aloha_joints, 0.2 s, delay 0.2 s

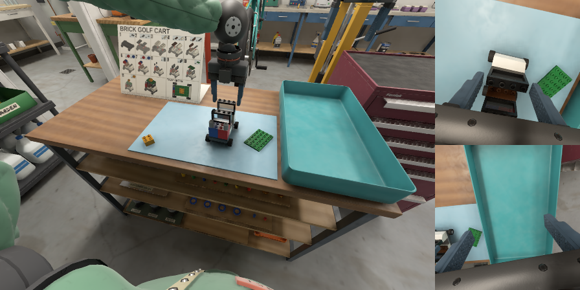R joints 120 52 -96 100 -69 104 -130, 736 -305 297, 0 0 -100, 0 -100 0, 110. L joints 124 32 -113 118 114 -74 67, 631 31 128, 0 0 -100, -17 -98 0, 73. Torso joints 506. Camera 143 7 416, 69 8 -72, 11 -99 0
[2.163, 0.554, -1.969, 2.052, 1.987, -1.299, 1.165, 0.66, 2.090, 0.911, -1.679, 1.750, -1.207, 1.807, -2.276, 1.00, 0.506]

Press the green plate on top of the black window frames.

[2.175, 0.483, -1.910, 2.030, 2.035, -1.322, 1.066, 0.76, 2.088, 0.911, -1.679, 1.749, -1.208, 1.806, -2.278, 1.00, 0.507]
